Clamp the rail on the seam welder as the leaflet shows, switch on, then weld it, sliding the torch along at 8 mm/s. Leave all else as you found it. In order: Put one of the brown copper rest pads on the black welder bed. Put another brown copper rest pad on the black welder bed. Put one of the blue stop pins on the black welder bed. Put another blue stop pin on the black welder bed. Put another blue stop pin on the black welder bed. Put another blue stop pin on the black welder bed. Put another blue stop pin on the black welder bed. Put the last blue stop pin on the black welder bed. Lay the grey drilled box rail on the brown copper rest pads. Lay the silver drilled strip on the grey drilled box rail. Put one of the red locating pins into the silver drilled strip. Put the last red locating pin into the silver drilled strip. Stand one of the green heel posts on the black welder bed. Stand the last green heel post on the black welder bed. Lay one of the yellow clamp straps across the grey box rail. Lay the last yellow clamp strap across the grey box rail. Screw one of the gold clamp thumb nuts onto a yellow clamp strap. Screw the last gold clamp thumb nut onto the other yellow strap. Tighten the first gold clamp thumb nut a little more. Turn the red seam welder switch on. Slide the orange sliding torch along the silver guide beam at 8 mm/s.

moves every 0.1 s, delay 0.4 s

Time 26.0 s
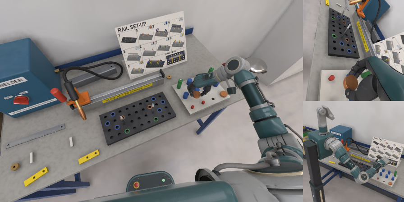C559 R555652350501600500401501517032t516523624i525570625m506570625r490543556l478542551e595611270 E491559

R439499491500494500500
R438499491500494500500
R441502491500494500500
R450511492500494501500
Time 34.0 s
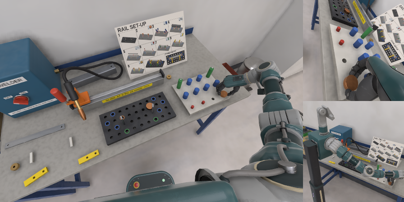C559 R603668361500600500404500528032t515523624i524570625m507570625r490540564l479539557e595600285 E491559

R498491498
R498482498
R498472498r500501498l500501499
R498464498
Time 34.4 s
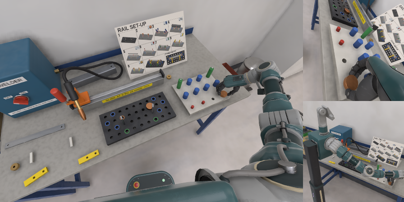C559 R603668361500600500404500528032t515523624i524570625m506570625r490540560l479540554e595600285 E491559

R498454499
R497445498r499501499l500501499
R488444496500499500500
R476449493
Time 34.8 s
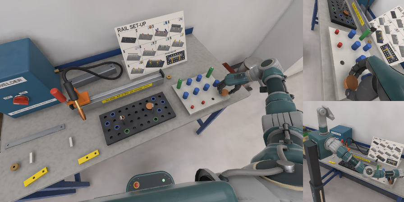C559 R602662361501600500404501528032t515523624i524569625m506570625r490540558l479540552e597600283 E491559

R460465489500497500500i497483495r500502499
R449481486500496500500
R442494485500496501500
R442498485500496501500e496512491
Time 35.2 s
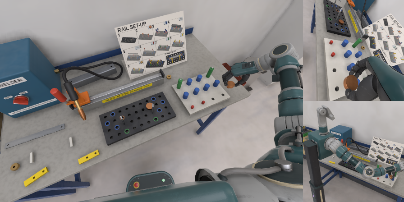C559 R601643360501600500404501528032t515523624i524569625m506570625r490541556l478541551e602596279 E491559

R442499484500496501500
R442499484500496500500
R441500484500496500500
R441500485500496501500
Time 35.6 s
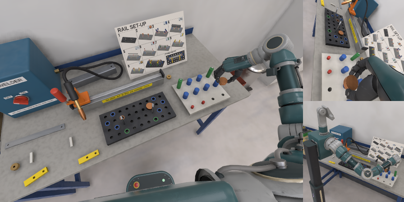C559 R583633356501600500403501524032t515523624i524569625m506570625r490543556l478541551e604599274 E491559

R442500485500496501500
R442499485500496501500
R442499484500496500500
R442499484500496500500
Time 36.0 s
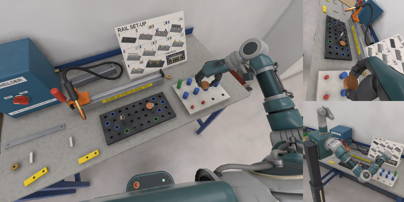C559 R560633350501600500402501518032t515523624i524569625m506570625r490543556l478541551e601604272 E491559

R442499485500496500500
R442500485500496501500
R442499485500496501500e470515512
R442499484500496501500e467515512
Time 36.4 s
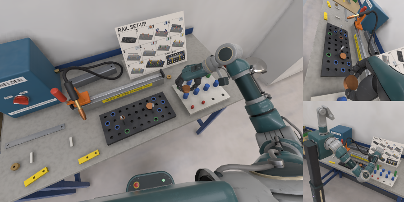C559 R537633344501600500401501513032t515523624i524569625m506570625r490543556l478541551e594609275 E491559

R442499484500496500500
R442500484500496500500
R443500484500496500500
R443499485500496501500
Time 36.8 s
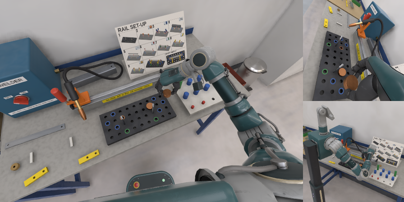C559 R515634339501600500400501507032t515523624i524569625m506570625r490543556l478541551e584615280 E491559

R442499485501496501500
R443501485501496500500
R446509485501497500500
R453519487500497500500e466508498
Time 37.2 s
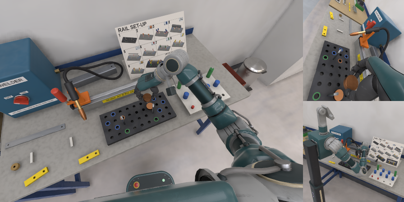C559 R492634333501600500400501501032t515523624i524569625m506570625r490543556l478541551e570619286 E491559

R468531490
R482541494
R494547497
R499545498
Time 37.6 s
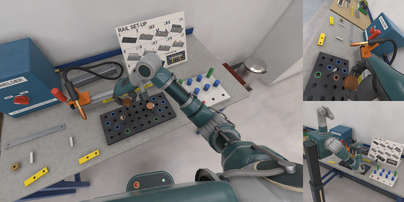C559 R470635327501600500400501496032t515523624i524569625m506570625r490543556l478541551e555621291 E491559

R500537498
R500526499
R500513500
R500504499500499500500
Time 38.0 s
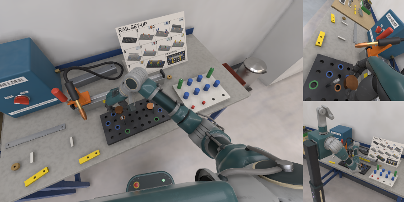C559 R461650325501600500400501494032t515523624i524569625m506570625r490543556l478541551e549625286 E491559

hold
hold
R499499499
R499500499
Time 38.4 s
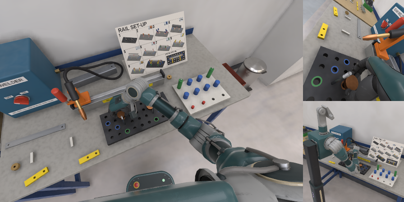C559 R461662325501600500400501494032t515523624i524569625m506570625r490543556l478541551e550627283 E491559

R500501498
R500502497
R500504497
R499505498
R499505499
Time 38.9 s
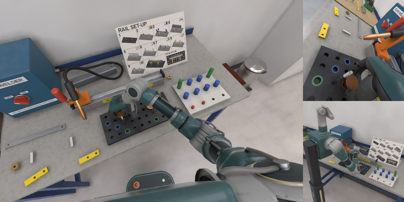C559 R461662325501600500400501494032t515523624i524569625m506570625r490543556l478541551e550627283 E491559

R499504499
R499504499
R500505499
R499505499
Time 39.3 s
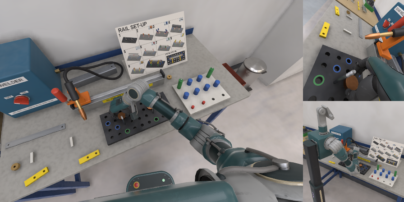C559 R461664325501600500400501494032t515523624i524569625m506570625r490543556l478541551e550627282 E491559

R499505499
R499504499
R500503499
hold
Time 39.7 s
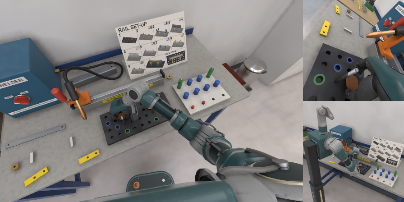C559 R461666325501600500400501494032t515523624i524569625m506570625r490543556l478541551e550628282 E491559

hold
Rt502517496i499491498m500491497
R499500499t500499500i500499500m500499500
R499499499i500501500m500501500
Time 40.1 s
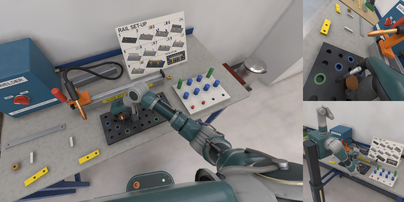C559 R461668325500600500400500494032t515523624i524569625m506570625r490543556l478541551e550628281 E491559

R499498499t500499500i500502500m500502500
R500492499t500499500i500502500m500502500
R499484499t500498500i500503500m500503500
R499472499t500494500i500506500m500506500r500498504l500500502
R499462499t500495500m500505500r500499504l500499503
R504452501500501500500t500497500m500502500r500498507l501498506
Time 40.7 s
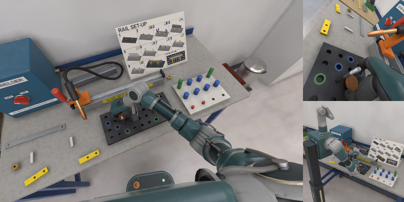C559 R461667325501600500400501494037t515520624i524572625m506572625r490543556l478541551e550628281 E491559

R511450504500502500500e504492513
R526460509500505500500r500500503l500500503
R539475514500507500500r500500502l500500502
R550489518500509500500r500500502l500500502
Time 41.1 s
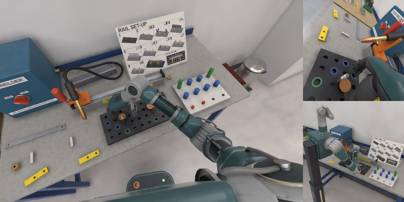C559 R461655325500600500400500494047t515515624i524577625m506578625r490542559l478541554e550626284 E491559

R553497519500509500500t500501500
R553499519500509500500r500500501
R552500519500509499500
R552499519500509499500e531493489
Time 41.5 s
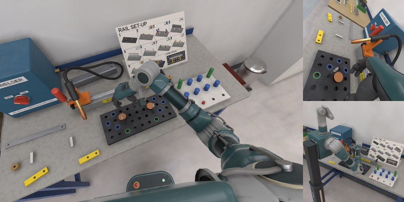C559 R473641329500600500400500501048t515515624i524578625m506578625r490541564l478540558e556623287 E491559

R552499519500509499500
R553499519500510500500
R553499519500510500500
R553500519500509500500
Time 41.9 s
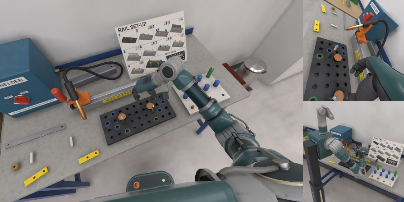C559 R494641337500600500401500514047t515516624i524578625m506578625r490541565l478540559e571621283 E491559

R552499519500509499500
R553499519500509499500
R552500519500509499500
R549507518501509500500e513493492
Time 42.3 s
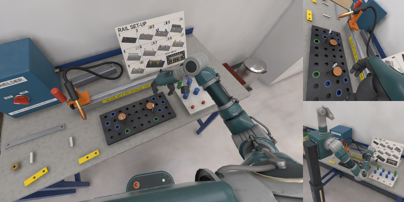C559 R516641345500600500404500527047t515516624i524578625m506578625r490541565l478540559e582617278 E491559

R543515515501508500500e507498492
R528528509500505499500
R513537504500502499500
R502539500
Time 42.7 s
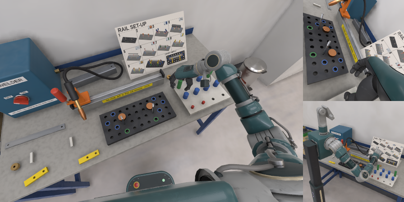C559 R537641354500600500408500539047t515516624i524578625m506578625r490541565l478540559e591612275 E491559

R500534499
R499527499
R499521499
R500511498
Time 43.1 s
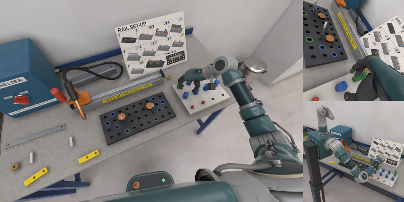C559 R547653357500600500410500544047t515516624i524578625m506578625r490541565l478540559e592613272 E491559

hold
R499499499
hold
hold
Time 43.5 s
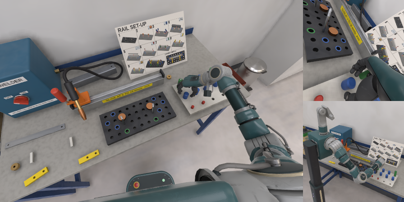C559 R547663357500600500410500544047t515516624i524578625m506578625r490541565l478540559e590616271 E491559

hold
R500499497t500503500i499497500m500497500
R500498496t500505500i499495500m500495500
Rt500505500i500495500m500495500
Rt500504500i500495500m500495500
Rt500504500i500495500m500495500
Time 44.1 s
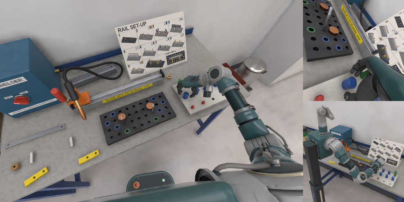C559 R547664357500600500410500544047t515516624i524578625m506578625r490541565l478540559e589616271 E491559

Rt500504500i500495500m500495500
Rt500504500i500495500m500495500
Rt500504500i500495500m500495500
Rt500505500i500495500m500495500
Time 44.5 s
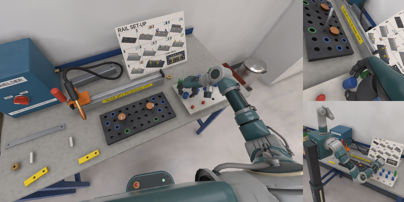C559 R547663357500600500410500544036t515521624i524572625m506572625r490541565l478540559e590616270 E491559

Rt500505500i500495500m500498500
Rt500506499i500497499m500498499
Rt501515496i499493498m500493497r500500498l501500498
R500500499t502524492i498489496m500489495r500500497
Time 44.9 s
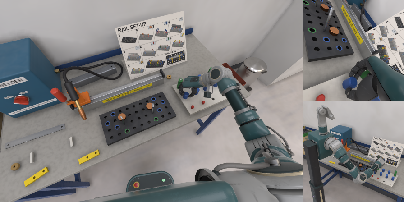C559 R547663357500600500410500544025t515525625i524566625m506565625r490541565l478540559e590616270 E491559

Rt503525491i498488496m500488495l501500497
Rt502526491i498486496m499486495r500500497
Rr500500497l500500498
Rl500500498
Rr500500497l500500498
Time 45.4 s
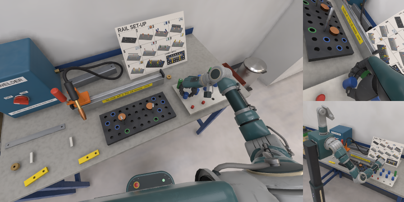C559 R547664357500600500410500544021t515528624i524564625m506564625r490541563l479540557e590616270 E491559

hold
R500500500r500501497l500501498
hold
R500500499
Ri497487495r499501499l500501499
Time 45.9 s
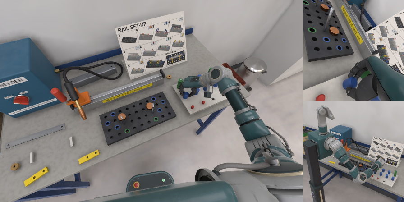C559 R548663357500600500410500544020t515528624i525563626m505563625r490540559l479540554e590616270 E491559

hold
R500499499
R500492499
R499484499
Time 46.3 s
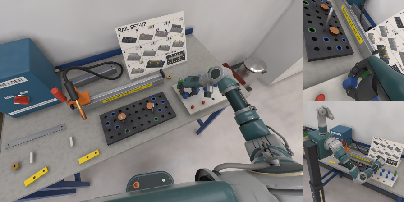C559 R548663357500600500410500544020t515528624i525563626m505563625r490541557l479541552e590616270 E491559

R497474498501502500500
R493471495500504500500
R483478490500510500500
R474490486500516500500
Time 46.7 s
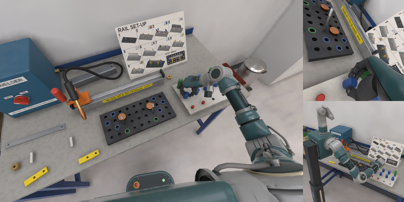C559 R548662357500600500410500544020t515528624i524563625m505563626r490542557l478542552e590616270 E491559

R469498482501519500500
R469499482500520500500
R469499482500520500500e483519483
R469500482500520500500
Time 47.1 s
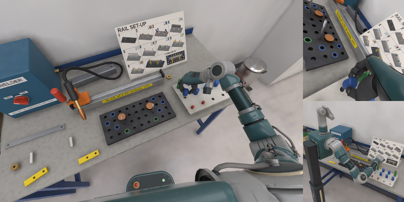C559 R544653355500600500415500552020t515528624i524563625m505563626r490542557l478542552e592614269 E491559

R469500481500520500500
R469499482501520500500
R469499482501520500500
R469499482500520500500
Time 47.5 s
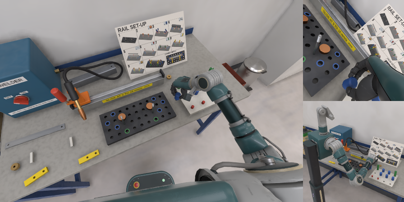C559 R532653348500600500432500574020t515528624i524563625m505563626r490542557l478542552e588620262 E491559

R469499482500519500500
R471501483500518500500
R480507488500513499500
R490513494500507499500
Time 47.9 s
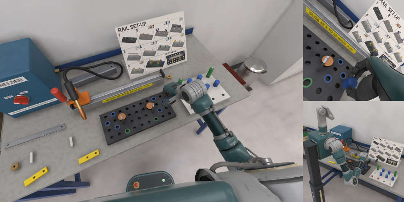C559 R520653341500600500455500589020t515528624i524563625m505563626r490542557l478542552e578628256 E491559

R497511497
hold
R499499499
hold
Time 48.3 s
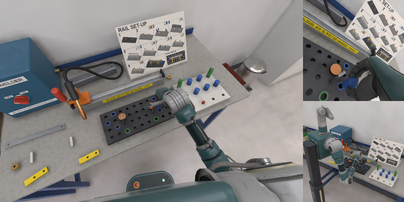C559 R511655336500600500476500597020t515528624i524563625m505563626r490542557l478542552e565635251 E491559

hold
R499500499
R499502500
R499504500
R499504500
R498504499
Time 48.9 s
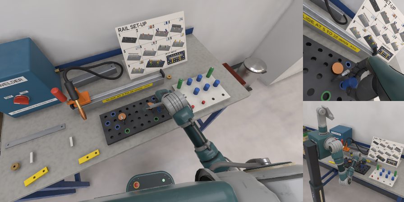C559 R511657336501600500476500597020t515528624i524563625m505563626r490542557l478542552e563635249 E491559

R498504499
R498505499
R499505499
R499505499
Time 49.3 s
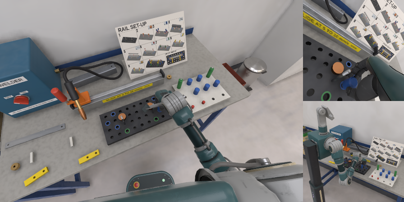C559 R511659336501600500476501597020t515528624i524563625m505563626r490542557l478542552e563635249 E491559

R499505499
R499505499
R499505498
R499503498
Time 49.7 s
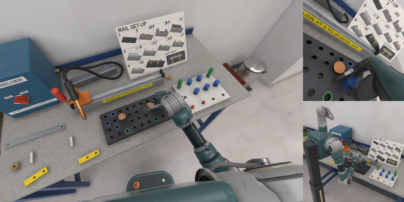C559 R510661336501600500476500597020t515528624i524563625m505563626r490542557l478542552e563635248 E491559

hold
hold
R499501499t501513496i499493498m501493497
R499500499t501500500i500499500m500499500
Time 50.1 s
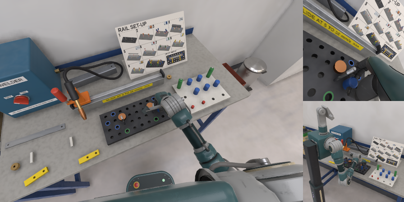C559 R510663336501600500476500597020t515528624i524563625m505563626r490542557l478542552e563635247 E491559

R499499499t500499500i500501500m500501500
R499498498t500499500i500502500m499502500
R499492498t500499500i500502500m500502500
R500486499t500498500i500503500m500502500
R506480503501496500500t500493500i500508500m501508499r500498502l500499502
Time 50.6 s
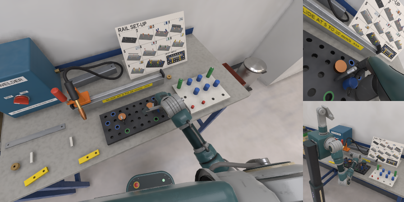C559 R510664337501600500476500597022t514527624i524563625m506564626r490542557l478542552e563635248 E491559

R513480507500492500500i499508500m501508499r500498506l500500503
R524486512500487500500l500499504
R530494515500483500500t501499500l500500503
R534498517500481500500r500500502
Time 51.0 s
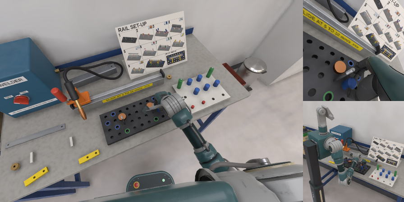C559 R510661336500600500476500597026t514525625i524566626m505567626r490542557l478542552e563635248 E491559

R534499517500481500500m500499500r500500502l500500502
R534499517500481500500r500500502
R534499517500481500500r500500502e529477515
R534498517499481500500r500500502l501500501e524478515
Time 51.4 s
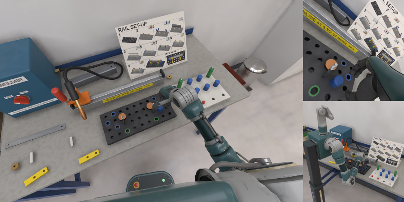C559 R519656341501600500461500592040t515519625i523574626m506575625r490540562l478541556e574631253 E491559

R534499517499481500500
R534499517500481500500l501499501
R534499517500480501500
R534498516500480501500
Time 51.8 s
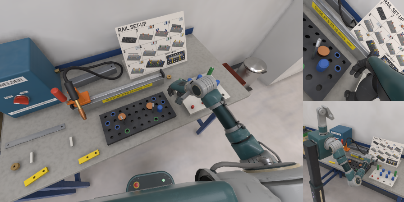C559 R532656348501600500438500578040t515519625i523574626m506574625r490540565l478541558e587622260 E491559

R534498517500481500500l500499501
R533499516500481499500
R532500516500481500500
R524507511500486500500
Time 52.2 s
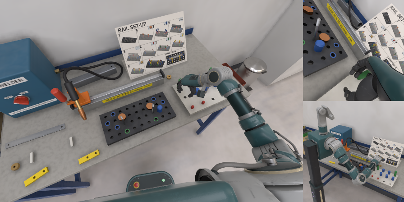C559 R546656355501600500419501559040t515519625i523574626m506574625r490540566l479540559e594614266 E491559

R514515506500491500500
R505519501
R502517500
R500511499
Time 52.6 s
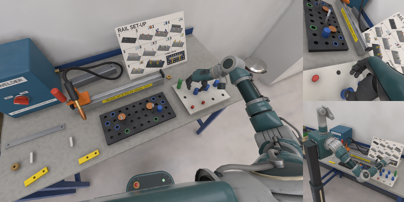C559 R559656362500600500407500536040t515519625i523574626m506574625r490540566l478539560e595608276 E491559

hold
hold
hold
hold
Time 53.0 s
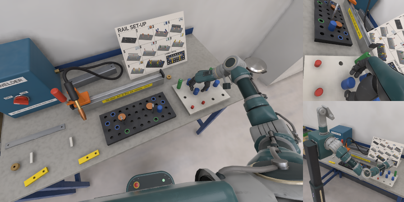C559 R564662364500600500404500528040t515519625i523574626m506574625r490540566l478539560e592608279 E491559

Rt500504500i500496500m500498500
Rt500506500i500494500m500495500
Ri500494500
Rt500505500i500494500m500495500
Rt500505500i500494500m500495500
Rt500505500i500499500m500495500
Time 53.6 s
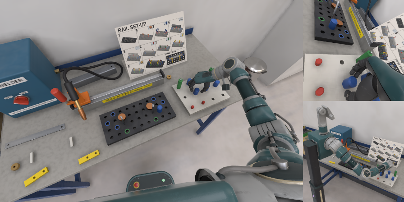C559 R564664364500600500404500528038t515520625i523573626m506573625r490540566l478539560e592609279 E491559

Rt500500499m500495500
Rt500505498i500495498m500499499
Rt501515496i499489497m500495497r500501498l501501498
Rt501520495i499488497m500493497r500500497
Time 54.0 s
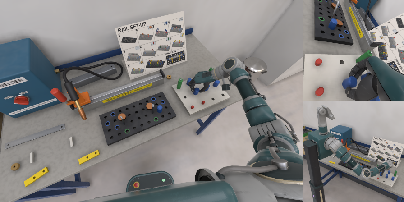C559 R564664364500600500404500528025t515527625i524566626m506567625r490540566l478539560e592609279 E491559

Rl501500497
Rr500500497l501500498
Rt502518495r500500497l500500498
Rm500493497r500500497l500500498
